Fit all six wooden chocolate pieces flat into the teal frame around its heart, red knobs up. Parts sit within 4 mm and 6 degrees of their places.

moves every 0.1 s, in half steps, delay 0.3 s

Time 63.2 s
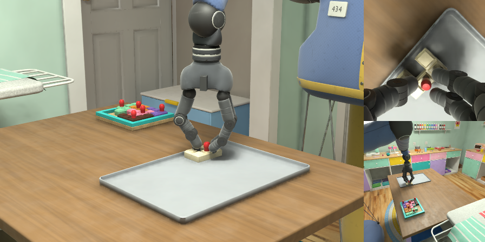C516 R511592531500600500598500483016t500480676i515519678m485519678e468464622

Rm500494500
Rt500504500i500496500
Rt500504500i500496500m500494499
Rt500504500i500496500m500494499
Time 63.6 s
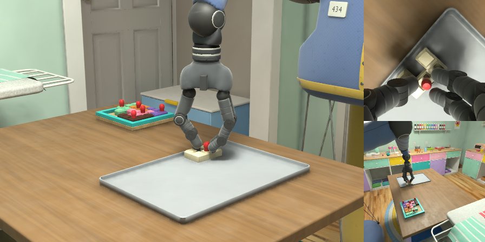C516 R511592531500600500598500483013t500482676i515518678m485517678e468463622

Rt500504500i500496500m500495500
Rt500499500i500495500m500496500
Rt500499500i500495500
Ri500494500
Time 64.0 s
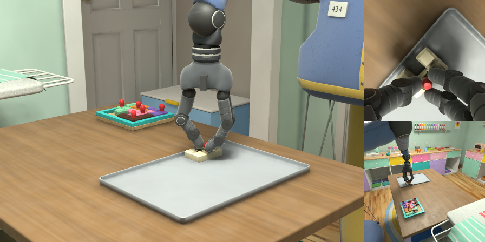C516 R511592531500600500598500483003t500486677i515513678m485510678e468463622

Rt500504499i500499499m500498499
Rt500506498i500499498m500497499
R502492501i500498498
R503482499
R503470499i500497499
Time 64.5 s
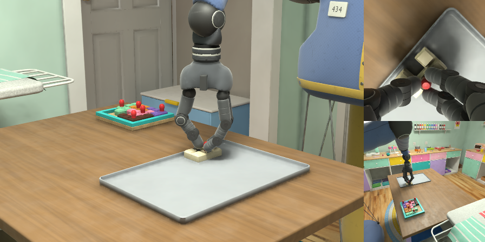C516 R511592531500600500598500483002t500484677i515510679m485508678e468463622

R504462502
R502458501
R503458499
R503474499
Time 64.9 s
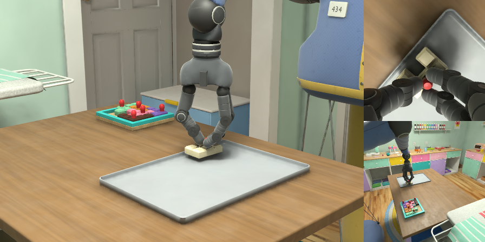C516 R510589531500600500598500483000t500487676i515511678m485507678e468461622

R503490499
hold
hold
R495496511500506500500
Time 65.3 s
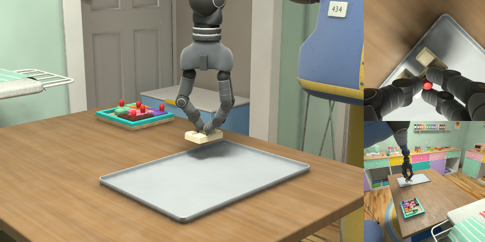C516 R511581531500600500598500483000t500487676i515511678m485507678e469457624

R484492526500514500500e489500530
R467490549500526500500e479500556
R452488568500536500500e470506581
R436484588500546500500e466510605
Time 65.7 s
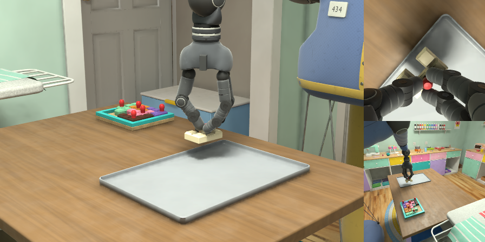C516 R510581532500600500598500481000t500487676i515511678m485507678e469457625

R428482597500554500500e469510618
R425482602500556500500e475510625
R427484603502556501500e480512623
R428484601503556499500e485516621
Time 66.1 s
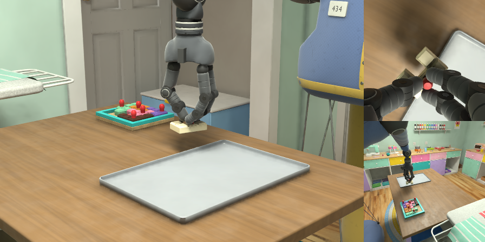C516 R500579546500600500590500457000t500487676i515511678m485507678e464457642

R426488600503556499500e490520619
R425494602502556501500e495524618
R426496601502556501500e500526616
R426496601502556501500e504528612
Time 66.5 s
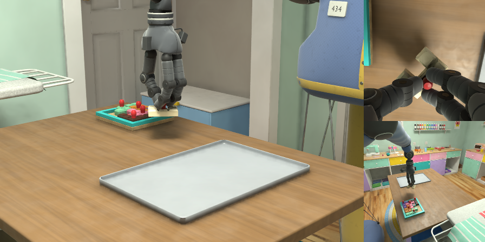C516 R484576568500600499565499424000t500487676i515511678m485507678e460459670

R426498601502556501500e509530607
R430498598502554501500e511534602
R435500591502550501500e515528592
R447510573502540501500e517506565
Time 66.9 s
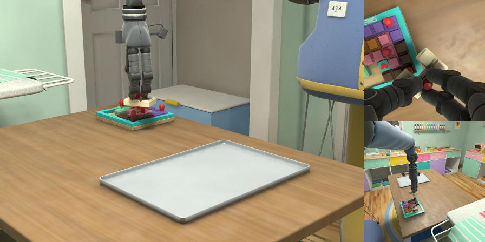C516 R467576590501600499528499404000t500487676i515511678m485507678e460465695

R462520551501528503500e513500539
R480528526501516503500e503510517
R493534510e498516505
R499528502e495514496
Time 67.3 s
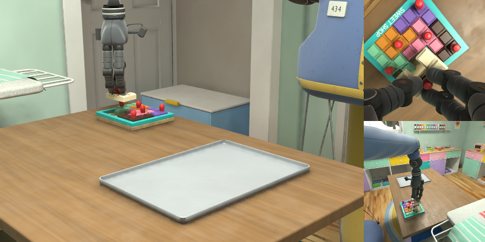C516 R453577610501600499492500400000t500487676i515511678m485507678e464469715

R502516501e496512498
R504506500
hold
R503496499
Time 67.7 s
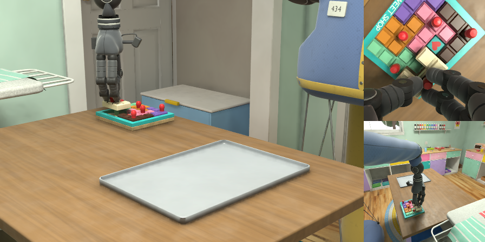C516 R450584613501600500485500401000t500487676i515511678m485507678e464471717

hold
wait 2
R503498499
R501502498
R501504498
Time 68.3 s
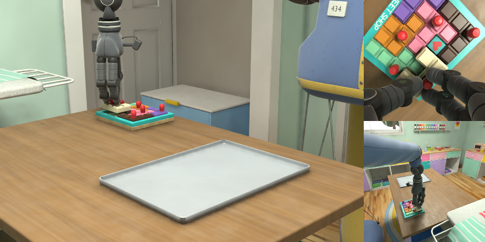C516 R450585614500600500485500401000t500487676i515511678m485507678e464471717

R501504498
R503504499
R502504501
R502506501
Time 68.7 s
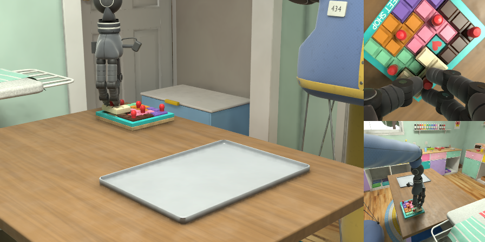C516 R450586613500600500485500401000t500487676i515511678m485507678e464472717

R503506499
hold
hold
hold
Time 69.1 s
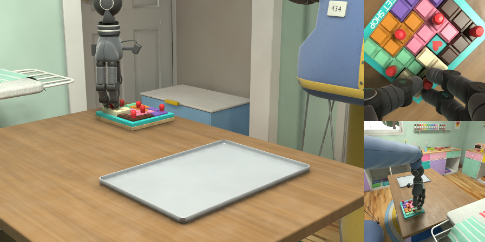C516 R450588613500600500485500401000t500487676i515511678m485507678e463472717

R504500502500502500500
R504504502
R502506501
R502504501
hold
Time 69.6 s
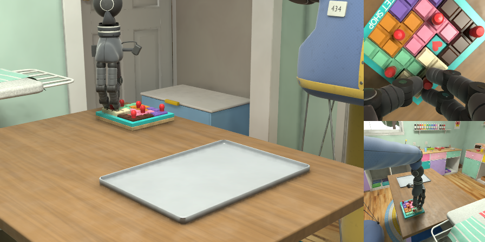C516 R450589613500600500484500401000t500487676i515511678m485507678e463473716

hold
hold
Rt500502499i500498499m500500499
Rt500498500i500502500m500505500
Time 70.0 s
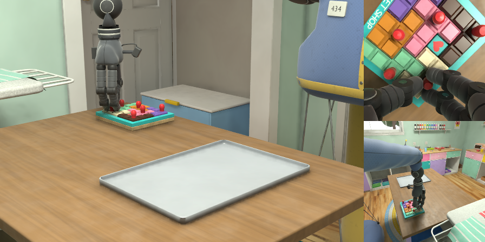C516 R450590614501600500484500401000t500487676i515511678m485507678e463474717

Rt500494500i500506500m500511500
R503498499t500492501i500507500m500512501
Ri500507500m500512501
Ri500506500m500507500
Rt500497500i500502500m500502500
Rt500497500
Ri500499500m500499500
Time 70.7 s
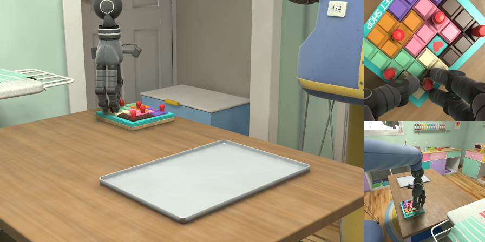C516 R450590613501600500484500401014t500481676i515518678m485518678e463474716

Rt500497501m500499500
Rt500499500
Rt500503499i500498499m500497499
R503494499t500501500i500499500m500499500
R503486499i500500501
R503474499t500499501i500501501
R504460500m500501500
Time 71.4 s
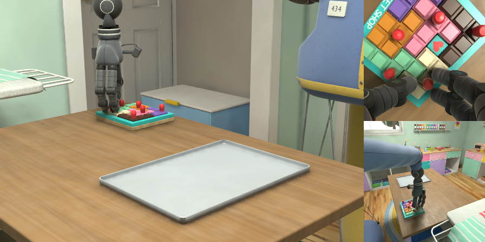C516 R450590613501600500484500401017t500480676i515519678m485519678e463474716

R506446501e508480506
R513430499e511472505
R525416498e514466508
R538406499
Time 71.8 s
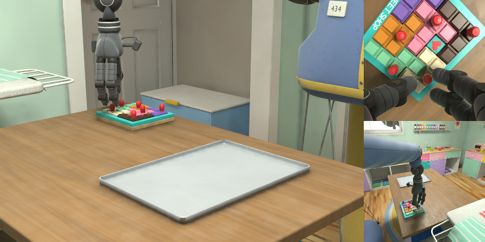C516 R450584613500600500484500401018t500479677i515519678m485519678e464472717

R547404499
R553410500
R554424498e520452500
R549440498503500499500e527434499
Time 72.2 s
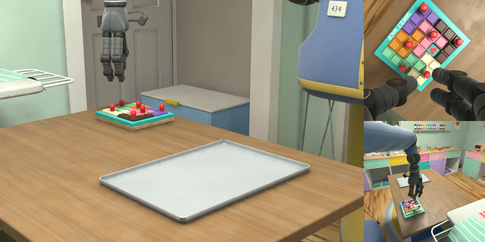C516 R456566613500600499484499401018t500479677i515520678m485520678e467465720

R540454498e527436499
R527470499e520458500
R515484500e512480503
Re505494504
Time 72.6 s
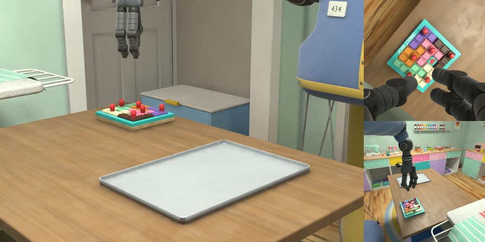C516 R466552613500600500484500401018t500479677i515520678m485520678e471454720

R504496500500500500500
R503496499
hold
hold
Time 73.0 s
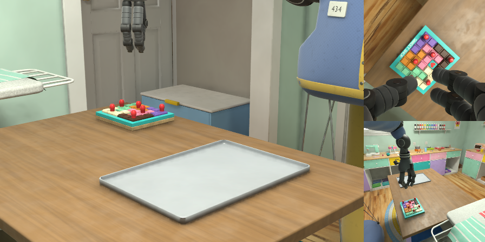C516 R468549613500600500484500401018t500479677i515520678m485520678e475447720

hold
hold
hold
hold
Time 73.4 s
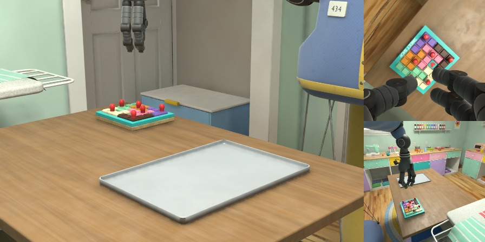C516 R468549613500600500484500401018t500479677i515520678m485520678e475447720

hold
hold
hold
hold
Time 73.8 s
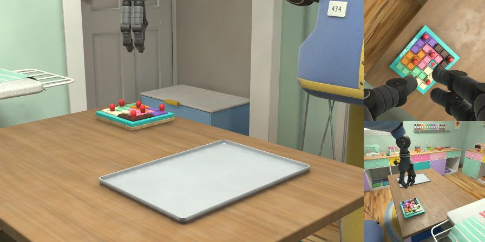C516 R468549613500600500484500401018t500479677i515520678m485520678e475447720

done
